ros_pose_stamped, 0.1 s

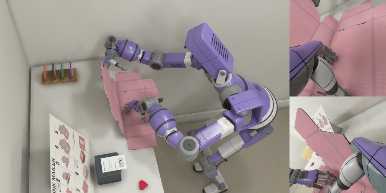R 590 -283 137, -39 89 -22, 92 36 -18, 96, tips 15 -12 123, 21 105 124, 4 106 125, -13 107 122. L 528 -82 16, 2 -2 -100, -48 88 -2, 91, tips 15 6 124, 21 -99 125, 4 -101 126, -12 -100 122. Base. Camera 824 1065 1559, -18 -62 -76, -96 27 1
right_pose: {position: {x: 0.5902, y: -0.2834, z: 0.1367}, orientation: {x: -0.486, y: -0.612, z: -0.293, w: 0.551}}
right_gripper: {position: 0.0960}
right_thumb: {thumb_x: 0.0150, thumb_y: -0.0123, thumb_z: 0.1230}
right_index: {index_x: 0.0208, index_y: 0.1053, index_z: 0.1243}
right_middle: {middle_x: 0.0039, middle_y: 0.1065, middle_z: 0.1252}
right_ring: {ring_x: -0.0125, ring_y: 0.1067, ring_z: 0.1216}
left_pose: {position: {x: 0.5283, y: -0.0818, z: 0.0163}, orientation: {x: -0.249, y: 0.968, z: -0.010, w: 0.006}}
left_gripper: {position: 0.0910}
left_thumb: {thumb_x: 0.0151, thumb_y: 0.0059, thumb_z: 0.1242}
left_index: {index_x: 0.0210, index_y: -0.0993, index_z: 0.1254}
left_middle: {middle_x: 0.0039, middle_y: -0.1009, middle_z: 0.1255}
left_ring: {ring_x: -0.0124, ring_y: -0.1002, ring_z: 0.1216}
base: {forward: 0.0000, left: 0.0000, turn_left: 0.000}

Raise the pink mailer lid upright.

right_pose: {position: {x: 0.5736, y: -0.2842, z: 0.1342}, orientation: {x: -0.453, y: -0.673, z: -0.290, w: 0.508}}
right_thumb: {thumb_x: 0.0149, thumb_y: -0.0119, thumb_z: 0.1231}
right_index: {index_x: 0.0210, index_y: 0.1043, index_z: 0.1250}
right_middle: {middle_x: 0.0039, middle_y: 0.1056, middle_z: 0.1256}
right_ring: {ring_x: -0.0126, ring_y: 0.1067, ring_z: 0.1216}
left_pose: {position: {x: 0.5276, y: -0.0809, z: 0.0062}, orientation: {x: -0.251, y: 0.968, z: -0.002, w: 0.002}}
left_gripper: {position: 0.0926}
left_thumb: {thumb_x: 0.0161, thumb_y: 0.0039, thumb_z: 0.1252}
left_index: {index_x: 0.0210, index_y: -0.0995, index_z: 0.1253}
left_middle: {middle_x: 0.0032, middle_y: -0.1070, middle_z: 0.1256}
left_ring: {ring_x: -0.0125, ring_y: -0.1006, ring_z: 0.1216}
base: {forward: 0.0001, left: 0.0001, turn_left: 0.000}
